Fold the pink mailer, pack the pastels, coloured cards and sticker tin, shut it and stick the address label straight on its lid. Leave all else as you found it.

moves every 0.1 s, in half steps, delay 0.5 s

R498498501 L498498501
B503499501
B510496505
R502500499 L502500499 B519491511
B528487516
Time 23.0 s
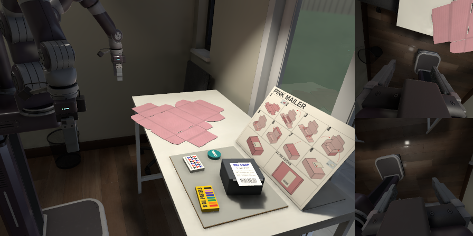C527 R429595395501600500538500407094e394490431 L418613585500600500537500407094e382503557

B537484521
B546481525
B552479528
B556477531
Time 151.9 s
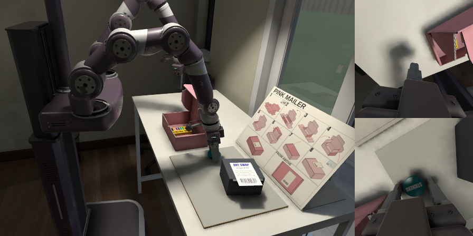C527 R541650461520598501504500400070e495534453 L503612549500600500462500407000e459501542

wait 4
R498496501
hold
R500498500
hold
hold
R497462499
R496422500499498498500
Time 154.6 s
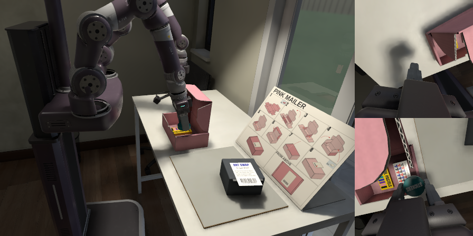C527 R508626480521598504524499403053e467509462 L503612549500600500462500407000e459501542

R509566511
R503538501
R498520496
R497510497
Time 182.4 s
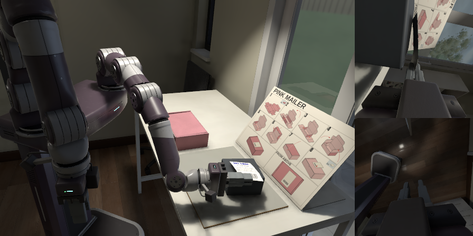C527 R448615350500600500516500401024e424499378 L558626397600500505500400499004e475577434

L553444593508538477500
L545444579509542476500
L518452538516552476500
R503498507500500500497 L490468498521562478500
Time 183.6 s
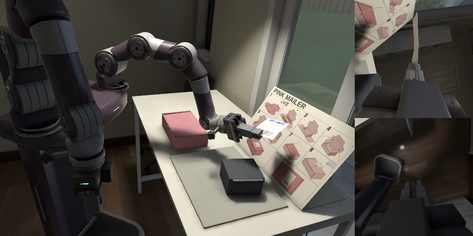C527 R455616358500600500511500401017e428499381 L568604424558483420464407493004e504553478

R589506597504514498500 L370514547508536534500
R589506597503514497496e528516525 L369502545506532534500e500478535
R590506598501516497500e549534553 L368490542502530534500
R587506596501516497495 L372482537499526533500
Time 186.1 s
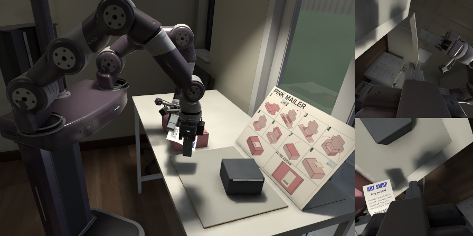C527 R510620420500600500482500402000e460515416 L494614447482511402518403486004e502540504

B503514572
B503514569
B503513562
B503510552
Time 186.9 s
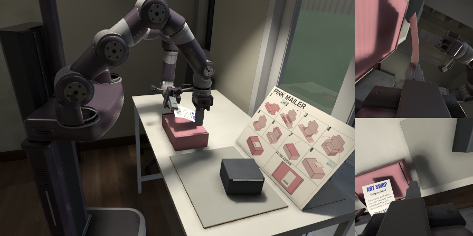C527 R523620474500600499520499402000e478515450 L498614494520510403522403494004e485540548

hold
hold
hold
R496522502
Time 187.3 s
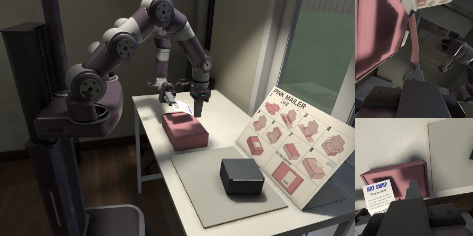C527 R522620490500600499530499405000e480515463 L496614507530510405523403497004e475540561

R497548503500502500500
R499554503
R497546499
R497532499502500499500
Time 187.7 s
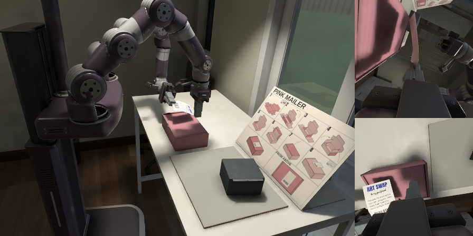C527 R523620490500600500530500405000e481515463 L496614506530510405523403497004e475540561

R497522499 L497500497
R498514496 L496514502500502500500
R498510496 L498530505
R499506498 L497534503
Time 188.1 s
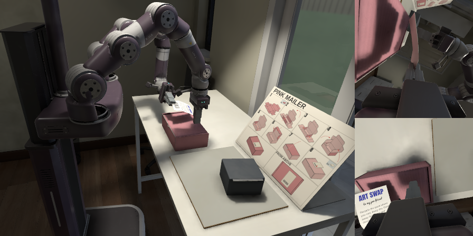C527 R523630491500600499529499404000e484520465 L496614506530510405523403497004e475540561

R500504500 L497530499
R499504498 L497530497
R499506498 L494532496
L495530498
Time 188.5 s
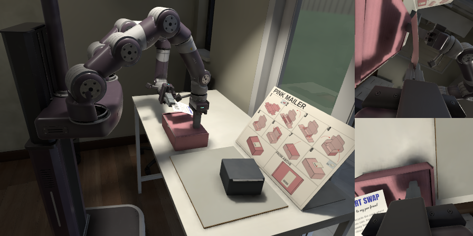C527 R522635490500600500529500404000e486523467 L496617507529510405523403497004e476542561

L497524497
L497516497
L497510497
hold
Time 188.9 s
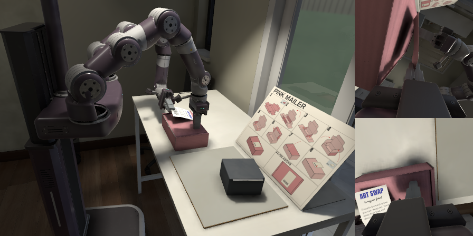C527 R523635491500600500529500404000e486524467 L495624507529510405523403497004e477549563

R497506499
hold
hold
hold
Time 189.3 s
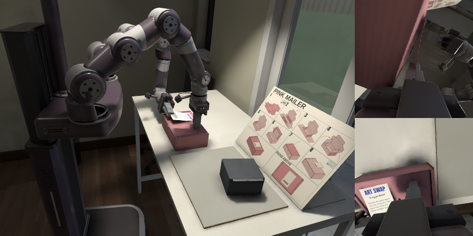C527 R523635491500600500529500404000e486524467 L494629507529510405523403497004e478555564

hold
L500498500
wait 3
L502482499500506500500
L503468501500510500500
L503464501500510500500
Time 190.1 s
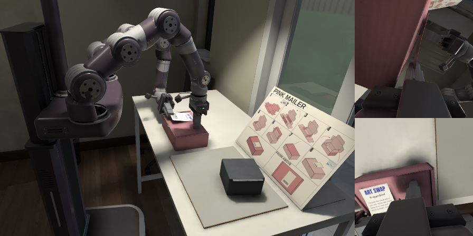C527 R523635491501600500529500404000e486524467 L494629507529510405523403497004e478555564

L503468501500506500500
L503494501500504500500
L499522498
L497530497
L495526498
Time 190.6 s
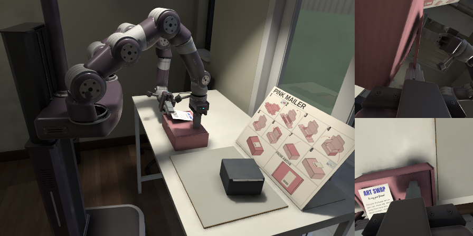C527 R523635491501600500529500404000e486524467 L495626507526511404523403495004e478552563

L495518498
L495510498
L497504499
hold
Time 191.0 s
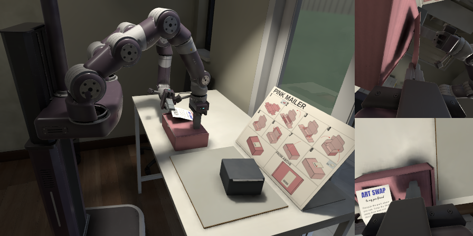C527 R523635491501600500529500404000e486524467 L495625507522510403523403495004e478551563

hold
hold
R495490509501500502516
R489474524500500500534
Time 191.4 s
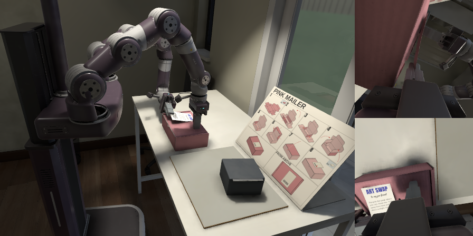C527 R523635491501600500529500404000e486524467 L494629507523510403523403495004e478555563

R482468554500500500500
R475474578500500500506
R475492585
R477510577
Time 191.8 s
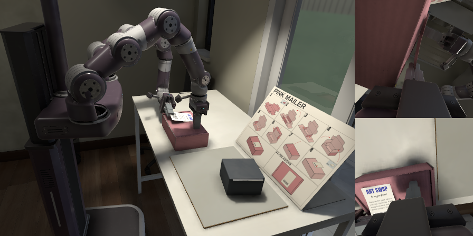C527 R523635491501600500529500404000e486524467 L494629507523511403523403495004e478555563

R485520552
R492520523
R496518506
R497514499
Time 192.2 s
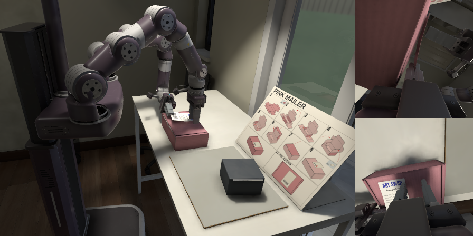C527 R519630502500600500529500404040e482523472 L494629507523511403523403495004e478555563

R497512497
R498512496 L497498499500500500510
R499510498
hold
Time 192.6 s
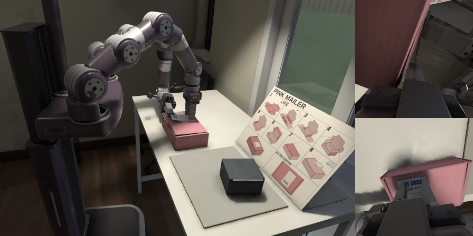C527 R516634514500600499529499404040e480528479 L495629508523510403523403495004e478555563

R498510496
hold
hold
L497498499
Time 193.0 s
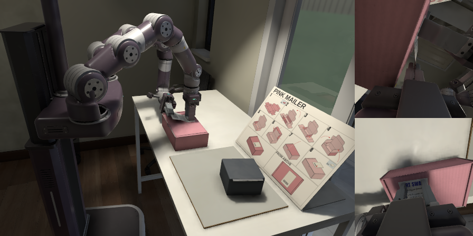C527 R516635514500600500529500404040e480529479 L495629507522511403523403495014e478555563

L488498498
L480498498
L473498507
L470496522500500500504
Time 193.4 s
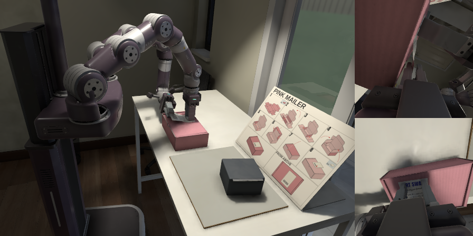C527 R516635514501600501529500404040e480529479 L495629507523511403523403495014e478555563

L473492549
R497508497 L476488571500502500504
R494496496 L477480584
R483486492 L480472585500500500508
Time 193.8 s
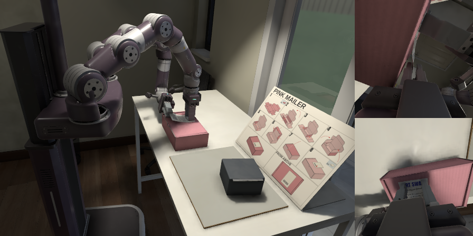C527 R516635514501600501529500404040e480529479 L492629507523511403523403495014e478555564

R461484486 L479462572
R446494480 L477456553
R456506484 L483468527
R479516492
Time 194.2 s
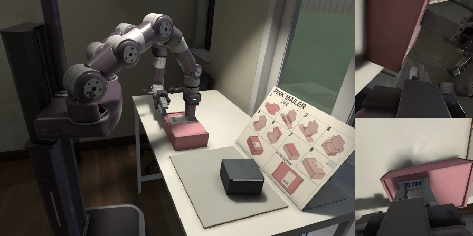C527 R516635514501600501529500404040e480529479 L487628518523510403523403495022e471554573

R494516496 L500498500500502500500
R499512498
hold
hold
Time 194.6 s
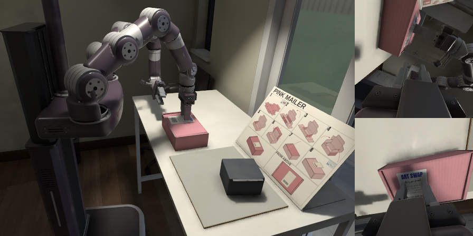C527 R509634512501600500529500404040e477524479 L482620534524510403523403495030e461547582

hold
R498508496
R494498496
R484488494
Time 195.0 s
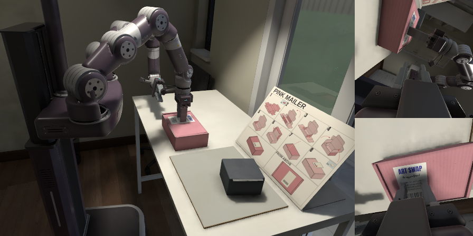C527 R506636511501600500529500404040e476524479 L482619535523511403523403495030e460546582

R462486488
R446494482
R458506483
R479514492
R492514497
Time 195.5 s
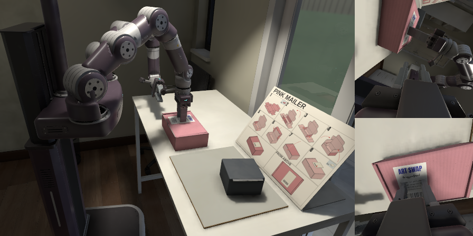C527 R506636511501600500529500404040e476524479 L482619535523510403523403495030e460546582

R499510498
R499510498
hold
hold
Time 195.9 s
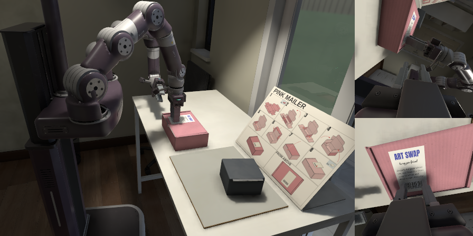C527 R498635508501600500529500404040e472520479 L482619535523510403522403495030e460546582

hold
hold
hold
hold
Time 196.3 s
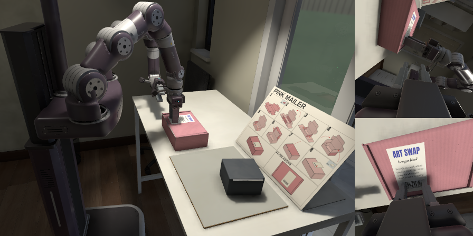C527 R497636508501600500529500404040e472520479 L482619535523511403522403495030e460546582

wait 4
R498480496498500501503
R502452490498500501509
R515432470
R526432445500500500504
R536444426
R543454418498500501505
R547458417
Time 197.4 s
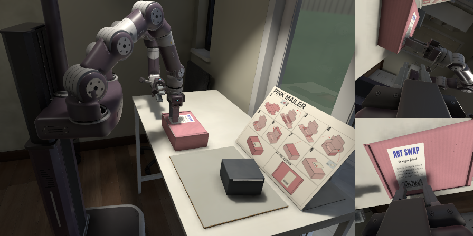C527 R497633508501600500529500404049e472519479 L482619535523510403523403495030e460546582

R543462418
R535466430500500500500
R528472444
R514484468
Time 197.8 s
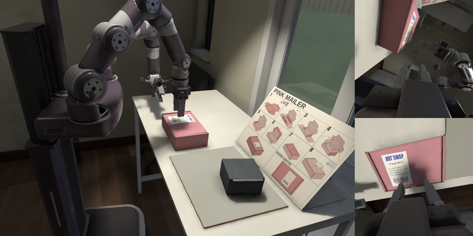C527 R504620496501600501529500404058e470510468 L482619535523510403523403495030e460546582

R505494487498500501503 L499498498
hold
hold
hold
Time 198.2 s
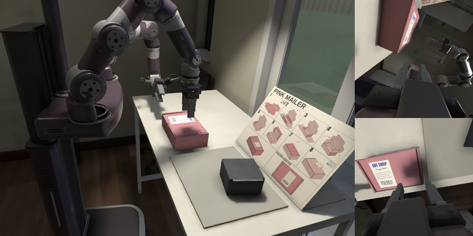C527 R512613481500600501530501404058e472505457 L482619535523510403523403495030e460546582

hold
hold
hold
R498500496
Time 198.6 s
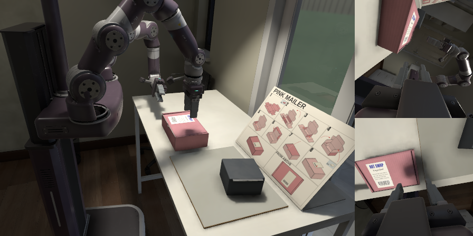C527 R514612478500600500530500405061e473504454 L482619535523510403523403495030e460546582

hold
hold
hold
hold
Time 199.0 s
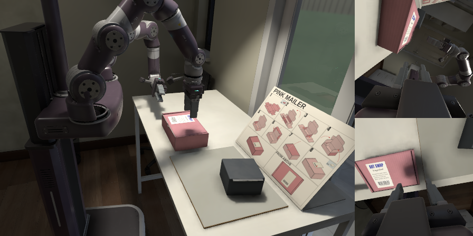C527 R514612478500600500530500405061e473504454 L482619535523510403523403495030e460546582

hold
hold
hold
hold
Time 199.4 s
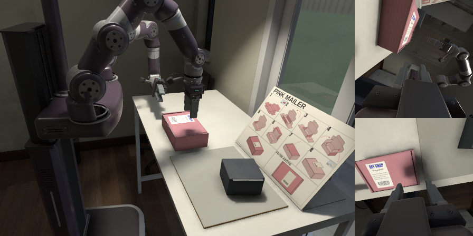C527 R514612478500600500530500404061e473504454 L482619535523510403523403495030e460546582

done
